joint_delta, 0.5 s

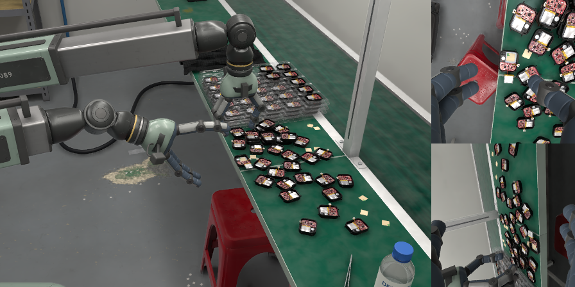R joints -28 88 24 -41 -31 -133, 663 61 139, 90 9 -42, -42 -3 -91, 126, tips 0 -75 146, 12 74 147, -12 74 147. L joints 5 98 269 0 -97 -166, 733 227 108, 1 0 -100, 95 31 1, 55, tips 0 37 146, 12 -36 146, -12 -36 147. Torso joints 489. Camera 673 -797 742, 0 83 -56, 100 0 1

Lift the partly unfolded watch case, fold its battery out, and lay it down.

Rt500500500i500500500m500500500 L500502499500497500501t500501500i500500500m500500500
